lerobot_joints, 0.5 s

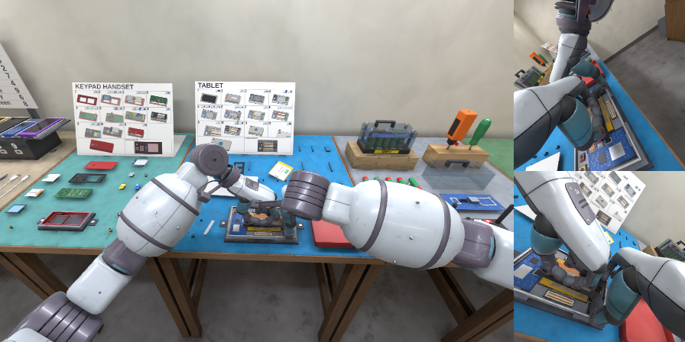R joints 91 40 -75 118 30 -89 78, 700 -73 21, 3 -1 -100, 99 -10 3, 27, tips 24 26 135, 24 91 137, 9 55 85. L joints 69 23 -34 97 73 -88 -45, 693 9 15, -1 -8 -100, 0 100 -8, 0, tips 24 -49 131, 29 -64 133, 9 -56 79. Torso joints 393. Base. Camera 234 3 556, 80 3 -60, 4 -100 0
{"right_j1.pos": 90.6, "right_j2.pos": 40.1, "right_j3.pos": -74.9, "right_j4.pos": 117.8, "right_j5.pos": 30.0, "right_j6.pos": -88.5, "right_j7.pos": 77.9, "right_grip.pos": 23, "right_thumb_x.pos": 23.6, "right_thumb_y.pos": 25.6, "right_thumb_z.pos": 135.0, "right_index_x.pos": 24.4, "right_index_y.pos": 90.8, "right_index_z.pos": 136.9, "right_middle_x.pos": 8.8, "right_middle_y.pos": 54.9, "right_middle_z.pos": 84.7, "left_j1.pos": 68.7, "left_j2.pos": 22.6, "left_j3.pos": -33.8, "left_j4.pos": 97.4, "left_j5.pos": 72.9, "left_j6.pos": -87.7, "left_j7.pos": -44.5, "left_grip.pos": 0, "left_thumb_x.pos": 24.0, "left_thumb_y.pos": -48.7, "left_thumb_z.pos": 131.0, "left_index_x.pos": 28.5, "left_index_y.pos": -64.1, "left_index_z.pos": 133.0, "left_middle_x.pos": 9.0, "left_middle_y.pos": -56.2, "left_middle_z.pos": 78.5, "t1.pos": 392.9, "forward.pos": 0.0, "left.pos": 0.0, "turn_left.pos": 0.0}

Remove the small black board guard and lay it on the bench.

{"right_j1.pos": 92.1, "right_j2.pos": 40.2, "right_j3.pos": -74.6, "right_j4.pos": 118.3, "right_j5.pos": 31.7, "right_j6.pos": -89.5, "right_j7.pos": 77.7, "right_grip.pos": 22, "right_thumb_x.pos": 24.2, "right_thumb_y.pos": 25.6, "right_thumb_z.pos": 135.5, "right_index_x.pos": 24.1, "right_index_y.pos": 90.5, "right_index_z.pos": 136.7, "right_middle_x.pos": 8.8, "right_middle_y.pos": 54.9, "right_middle_z.pos": 85.7, "left_j1.pos": 67.8, "left_j2.pos": 22.6, "left_j3.pos": -34.1, "left_j4.pos": 96.6, "left_j5.pos": 72.4, "left_j6.pos": -87.0, "left_j7.pos": -45.6, "left_grip.pos": 0, "left_thumb_x.pos": 25.1, "left_thumb_y.pos": -53.2, "left_thumb_z.pos": 130.3, "left_index_x.pos": 29.0, "left_index_y.pos": -59.6, "left_index_z.pos": 132.5, "left_middle_x.pos": 9.0, "left_middle_y.pos": -56.3, "left_middle_z.pos": 78.4, "t1.pos": 393.0, "forward.pos": 0.0, "left.pos": 0.0, "turn_left.pos": 0.0}
